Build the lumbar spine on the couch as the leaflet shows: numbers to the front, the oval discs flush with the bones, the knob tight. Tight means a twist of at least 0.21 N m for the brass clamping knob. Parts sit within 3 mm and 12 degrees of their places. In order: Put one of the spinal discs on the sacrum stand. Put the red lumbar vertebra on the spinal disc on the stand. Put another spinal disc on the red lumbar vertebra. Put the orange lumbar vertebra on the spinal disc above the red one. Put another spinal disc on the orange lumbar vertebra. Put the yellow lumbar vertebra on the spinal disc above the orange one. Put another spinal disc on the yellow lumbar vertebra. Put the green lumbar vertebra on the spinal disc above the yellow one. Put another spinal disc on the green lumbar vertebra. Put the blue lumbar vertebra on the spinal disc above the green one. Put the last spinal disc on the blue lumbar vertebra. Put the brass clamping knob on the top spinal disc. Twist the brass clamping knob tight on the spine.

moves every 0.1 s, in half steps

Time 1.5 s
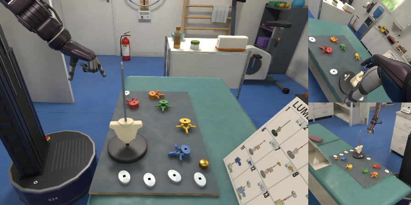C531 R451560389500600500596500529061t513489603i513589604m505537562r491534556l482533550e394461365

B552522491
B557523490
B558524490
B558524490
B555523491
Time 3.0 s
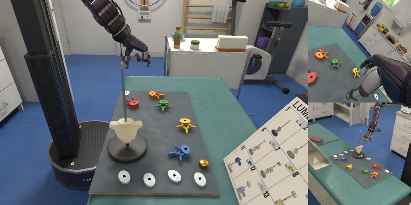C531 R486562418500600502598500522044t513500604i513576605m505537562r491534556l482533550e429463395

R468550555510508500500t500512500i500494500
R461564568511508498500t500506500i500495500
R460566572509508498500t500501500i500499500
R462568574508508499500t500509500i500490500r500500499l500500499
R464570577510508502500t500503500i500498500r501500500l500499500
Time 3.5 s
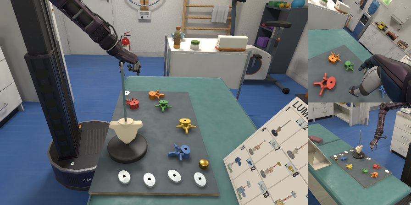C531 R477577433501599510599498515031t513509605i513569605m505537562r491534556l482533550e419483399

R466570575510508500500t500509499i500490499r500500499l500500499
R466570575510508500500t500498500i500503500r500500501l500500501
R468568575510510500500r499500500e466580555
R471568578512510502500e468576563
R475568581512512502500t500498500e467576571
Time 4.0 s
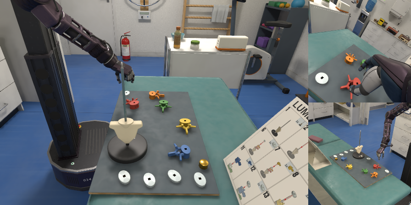C531 R468597455501598521600498506028t513511605i513568605m505537562r491534556l482533551e410505412

R477568581514512503500e467572579
R482566578516512503500
R487558571514512503500r501500500
R493544552510510502500
R494530531506506501500
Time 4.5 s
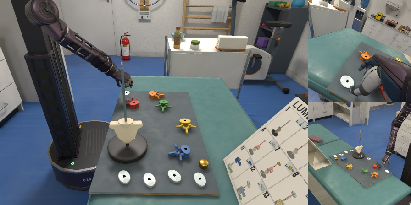C531 R465611472502595532600499496029t513511605i513568605m505537562r492534556l482533551e403521433

R497514514
R499504506l500500499
hold
hold
R501510504
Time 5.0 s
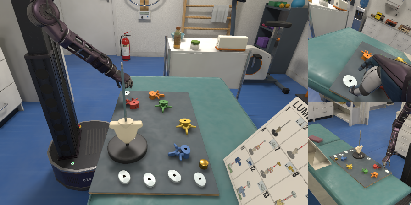C531 R464612473502595532600500495029t513511605i513568605m505537562r492534556l482533550e402522436

R504522509500498500500
R506534513
R506542513500496500500
R504540511
R501530508
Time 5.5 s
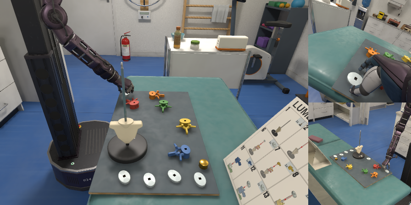C531 R465622475501594533600499498029t513511605i513568605m505537562r492534556l482533550e405527447

R497518504
hold
hold
Rt500505500i500495500
hold
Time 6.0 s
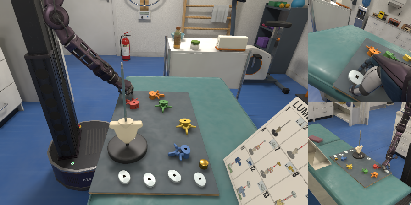C531 R465623476501594533600500498027t513511605i513566605m505537562r492534556l482533550e405528451

Ri499495500
Rt499505500i499495500
Ri500495500
Ri500494500
Rt499501500i500494500
Ri500493500
Ri500492500
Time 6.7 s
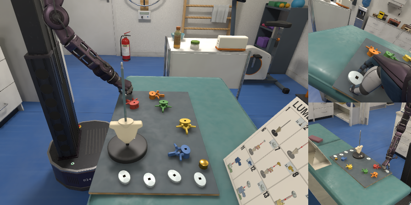C531 R465623476501594533600499498024t513512605i512561606m505537562r492534556l482533550e405528451

R500502502i500491499
Ri501490499
Ri501489499
Rt500504500i500494499
Rt501511499i502490497m500500499r500500499
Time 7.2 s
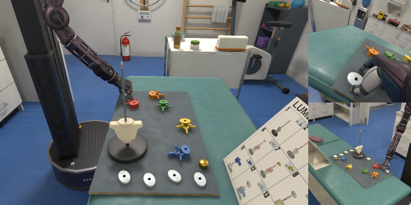C531 R466623476502594533600499498022t512512605i512556607m505537562r492534556l482533550e405528451

Rt501517497i502485495m501500497r500500497l500500498
Rt501518496i502483494l501500498
Rt501517497i502483494m500500497
Rm500500497r500500498l501501498
Rr500500498l500500498
hold
Ri503484495m500500498r499500498l500500498
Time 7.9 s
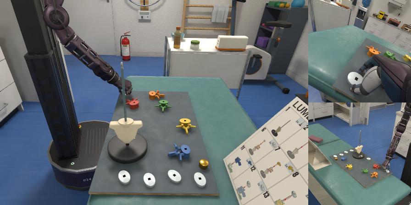C531 R465623476501594533600499498020t513513605i512555606m506537557r492534551l482533546e405528451

hold
R500500502m500500498r500500498l500501498
R500488502
R500472500500502500500m500500498r500501498
R502454488498510500500t501512498i501488496m500501498l500501499
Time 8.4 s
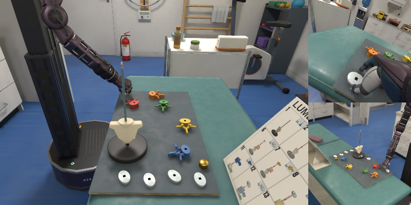C531 R465620476501595533600499497020t513513605i513555606m506537554r492534549l482534544e404527447

R502442476498518498500t501514498i501487496
R506438456499526496500t501516497i501485495r500501499
R512440437499532494500t501518497i502484495e461474456
R514442425499536494500r500501499e464474463
R514442421497538493500e465474467
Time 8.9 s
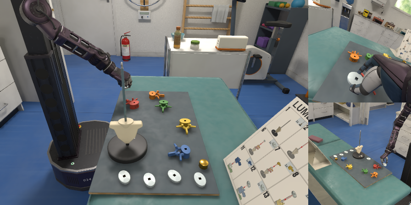C531 R467605463512595530596496474020t513513605i512555606m506538553r492535547l482535543e396520433

R515442417497538493500t501517497i503484495e469472470
R513440417497538493500e473472469
R514436415497538495500e476470465
R513434419498538498500e482470466
R513434419498536498500e486468465
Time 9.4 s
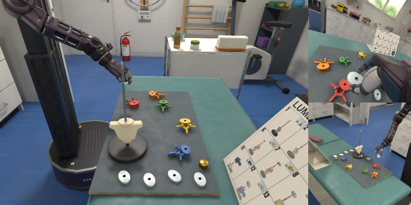C531 R471589441524594522582492444020t513514605i513555606m506538553r492536547l482535543e389512424

R513432419498536498500
R513430419498536500500
R511428421500536500500
R510428423500536500500e503464464
R510428425500536502500e507462465
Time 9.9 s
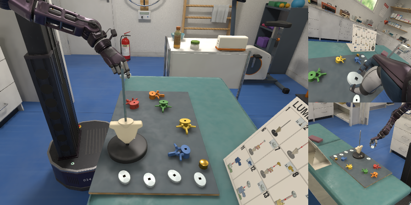C531 R474571419531594513560492420020t513514605i513555606m506538553r492536547l482535543e388503415

R510426425502536502500e508462465
R510424425502536500500e508462467
R508424422502534500500
R508424424504534503500
R508426424506534503500
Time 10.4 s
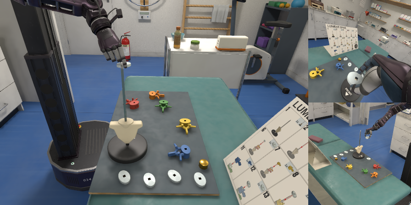C531 R476552399532594506533495406020t513514605i513555606m506538553r492536547l482535543e390493407

R508428422506534501500e516468477
R507438420504530501500e518470479
R506450422504528501500e520476481
R505470438504520501500t502512498i501488497r500501500e514486488
R505490460502512500500t502508499i500492498e513494494
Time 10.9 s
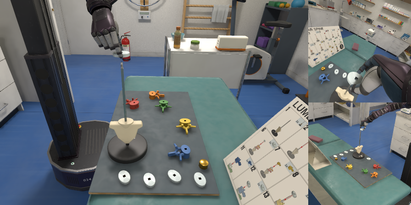C531 R478538379533595503508500400020t513513605i513555606m506538553r492536547l482535543e394486402

R503498482m500500501r500500501
Rt500508499l500500501
R502500502498500500500m500499502
hold
hold
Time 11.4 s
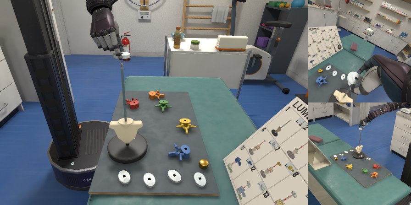C531 R478538376533594502506500400020t514513605i512555606m506537554r492536548l482535544e395486402

R500504500500496500500
R500508498500490500500
R501516496500488500500
R500524498500490500500e497516508
R502528500e499530516
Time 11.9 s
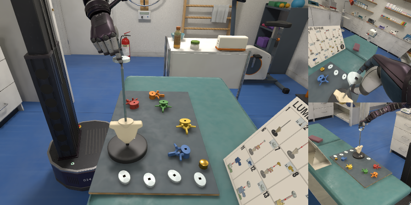C531 R478541375533594505513500401020t514513605i512555606m506537555r492536548l482535544e394487402

R502532502
R502546502
R502560502t498509499r500500501l501499500
R502576502t499509499i502490498
R499590504t499511498i502489497m500501499
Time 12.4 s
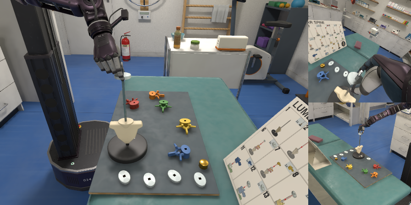C531 R478553375532594505514500401020t513513605i512555606m506537555r492536548l482535544e396495407

R499596504t501513498i502487496r499500499l500501499e526544527
R499598504t501514498i502486496e529546530
R502598502t501515497i502485495m500500499e535548533
R502596502t501517497i502483495r500501499e540548538
R500586502e542540536
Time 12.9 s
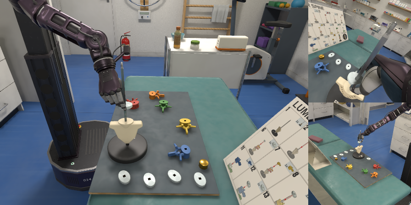C531 R478580375532594505514500401020t513514604i512555606m506538553r491536548l482535543e403508415

R499570504
R499548504
R500528502t501513498i502487496
R500512502t500504500i501495499
Rt500499500i500501500
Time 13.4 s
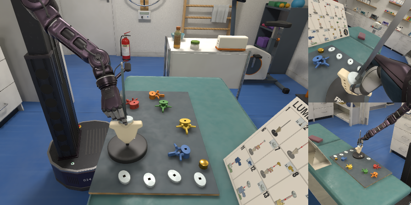C531 R478592375533594505514500401020t513513605i512556606m506538553r491536547l482535543e410513421

Rt500497500i500503500
Rt500495500i500504500
Rt500492500i500513499m500499504r500498502l500498502
Rt500497500i500510499m500498506r500499503l500499502
Rt500503500i500505499m500499506r500498505l500498504
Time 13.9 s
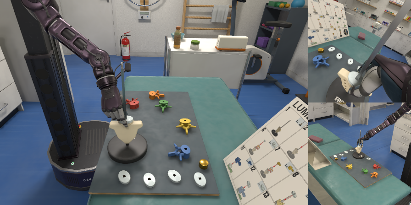C531 R479592375533594505513500401032t512507605i512567606m506536556r491535549l482534544e410513421

Rm500500505r500499503l500500503
Rt500504500r500500502l500500502
Rm499501503r500500502l501500501
Rl501500501
Rm500500501r500500502l500500501
Rr500500502l500500501
Rl500500501
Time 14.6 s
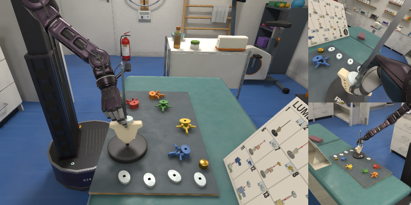C531 R478592375533594505513500401028t513512605i512567605m505537562r492534555l482533549e410513421

hold
R499498504l500500501
hold
hold
hold
R502486502
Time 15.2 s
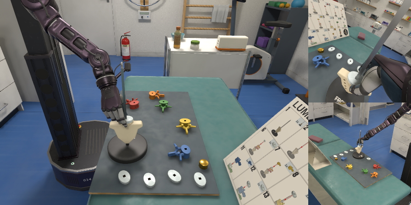C531 R478592375532594505513500401028t513512605i512567605m505536562r492534555l482533550e410513421

R498470500
R480458498
R460456497
R447462502500496500500
R450470515500492502500
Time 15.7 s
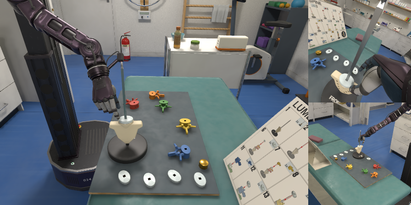C531 R472583375532595505514500401028t513512605i512567605m505536562r492534555l482533550e398508416

R476484551499488504500e458484496
R507494585499482506500
R524502604499480506500
R527506607499478506500
R527506607499478504500e505520519
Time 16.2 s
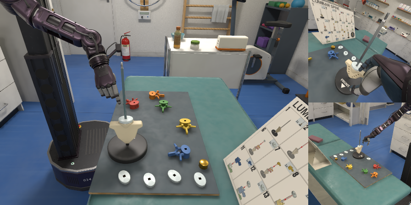C531 R471581394527596508529500404028t513512605i512567605m505536562r492534555l482533550e392509419

R525508606501476504500
R523510606502476502500
R521512606500474500500
R515512608500472498500
R511514608503470496500e500516524
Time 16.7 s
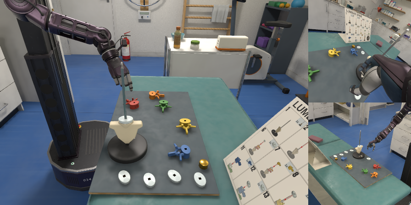C531 R476584419524596513547500412028t513512605i512567605m505536562r492534555l482533550e393515426

R504514600503470494500e498512520
R502512590503472494500e497510518
R500508569503478496500
R500504545502486498500
R500502522
